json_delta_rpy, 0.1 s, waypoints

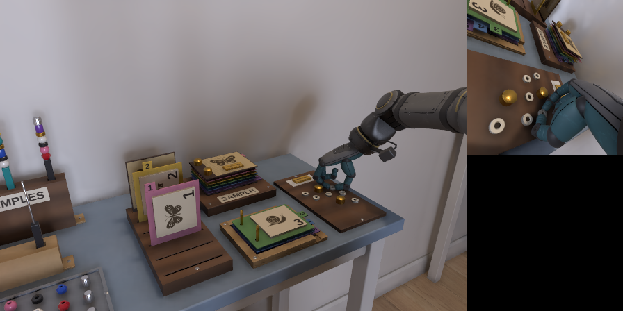R 514 -292 6, 0 0 -100, 80 60 0, 3, tips 15 27 90, 15 49 91, 6 37 55. Base. Camera 48 268 399, 77 -50 -40, -55 -84 -2

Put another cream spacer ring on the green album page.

{"arm": {"position": {"x": -12.9, "y": 31.1, "z": 32.1}, "rotation": {"roll": 0.0, "pitch": 0.1, "yaw": -0.1}, "grip": 0.01, "thumb": {"thumb_x": 0.3, "thumb_y": 3.2, "thumb_z": -1.2}, "index": {"index_x": 1.0, "index_y": -3.8, "index_z": -1.9}, "middle": {"middle_x": 0.0, "middle_y": 0.0, "middle_z": -0.2}}, "base": {"forward": 0.2, "left": -0.7, "turn_left": 0.0}}
